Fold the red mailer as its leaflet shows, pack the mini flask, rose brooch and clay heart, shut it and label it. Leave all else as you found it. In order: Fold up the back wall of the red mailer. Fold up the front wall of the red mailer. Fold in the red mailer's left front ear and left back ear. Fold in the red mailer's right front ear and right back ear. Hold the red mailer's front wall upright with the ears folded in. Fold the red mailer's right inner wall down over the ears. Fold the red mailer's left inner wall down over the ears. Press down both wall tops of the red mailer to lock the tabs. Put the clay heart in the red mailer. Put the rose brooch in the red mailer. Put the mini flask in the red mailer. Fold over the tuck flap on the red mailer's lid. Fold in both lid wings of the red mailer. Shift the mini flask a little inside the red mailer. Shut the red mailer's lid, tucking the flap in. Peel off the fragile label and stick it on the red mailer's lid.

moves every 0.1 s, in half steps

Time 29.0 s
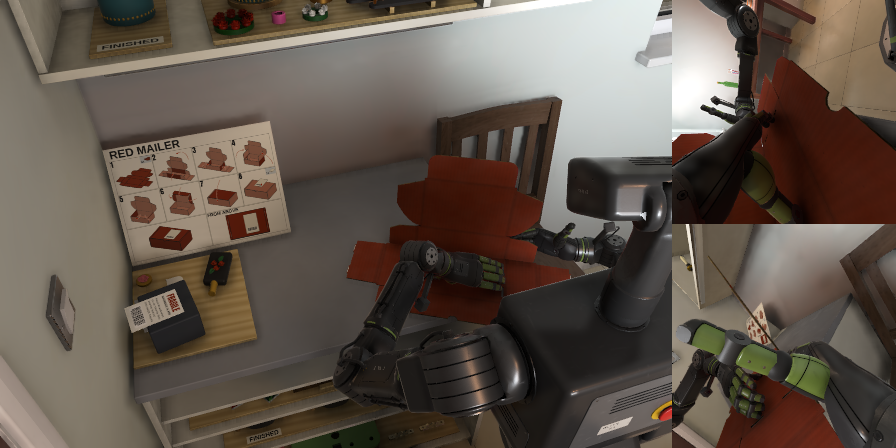C542 R605743489414513451449486585087t623504534i521606624m504607625r487607622l471603603e671736420 L570754479516581556403503524096t515537605i521370607m504370608r487369605l470376584e504729398

R572496507497504501500
R580496504507502499500
R582496503510500498500
R580496499512500499500
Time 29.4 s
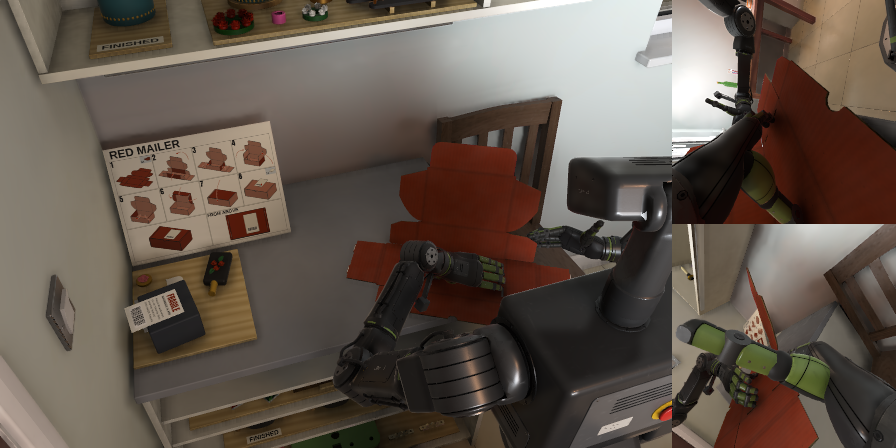C542 R619742490413514453451485586087t623504534i521606624m504607625r487607622l471603603e678733419 L570754479516581556403503524096t515537605i521370607m504370608r487369605l470376584e504729398

R576490489521504498500e539486483
R567482474529508498500 Lt502499500
R551476455538512498500
R537472444547514499500
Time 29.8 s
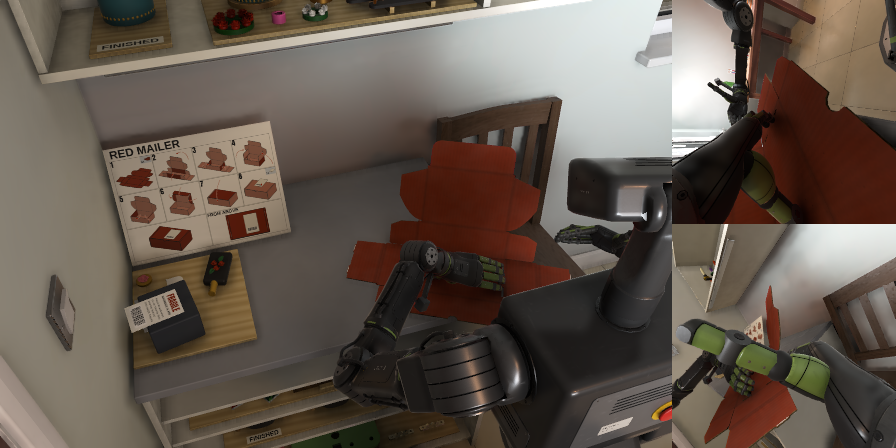C542 R637740485410525463456467584087t623504534i521606624m504607625r487607622l471603603e686732410 L570754479516582556403503524096t515537605i521370607m504370608r487369605l470376584e504729398

R529472441547516502500
R529472443546516501500
R528474445543514502500 Lt503500500i508505503
R524478452537512502500
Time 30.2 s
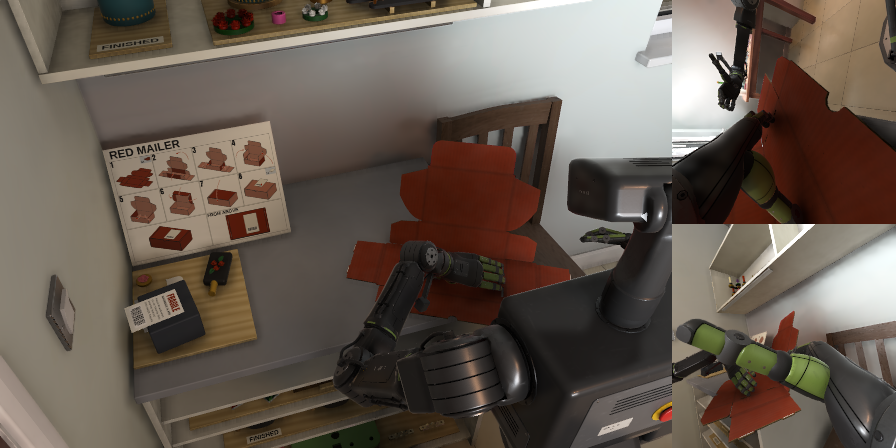C542 R644734473407534486467439572087t623504534i521606624m504607625r487607622l471603603e685735392 L570754479516581556403503524096t514537605i521370607m504370608r487369605l470376584e504729398

R514488474522506501500
hold
hold
hold
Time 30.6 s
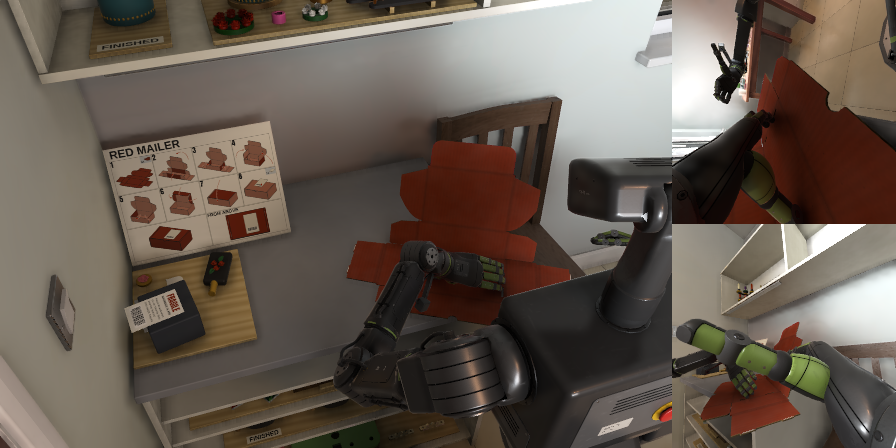C542 R646732470407535492469432566087t623504534i521606624m504607625r487607622l471603603e684736388 L570754479516581556403502524096t515537605i521370606m504370608r487369605l470376584e504729398

hold
hold
Rt499497504i500501500 Li508504504
Rt490484526i500508496m500504498r500502499l501502499
Rt472472547i500516491m500512493r500509495l500506496
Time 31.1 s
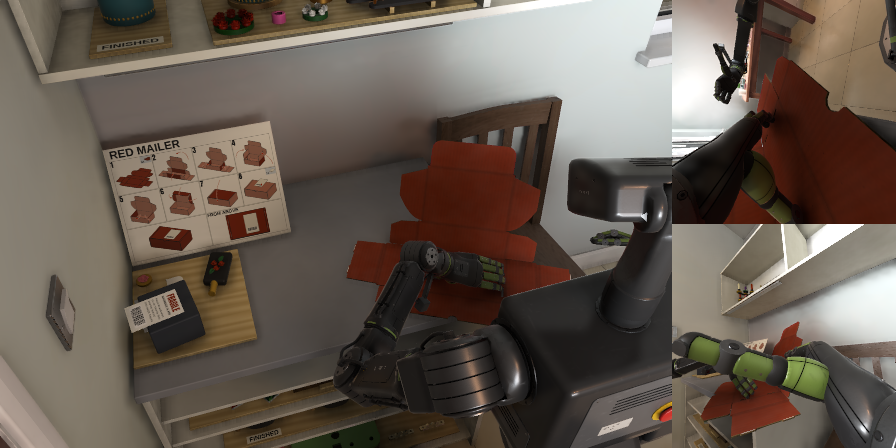C542 R646732470407535492469432566096t618495549i521608623m504608624r487608621l471604602e684736388 L570754479516581556403503524096t515537605i521370607m504370608r487369605l470376584e504729398

Rt448468556i500521486m500518488r500513492l500512492
Rt426474547i500519485m500518486r500520485l499518485
Rt419487527l500515487 Li508505504
Rm500507494
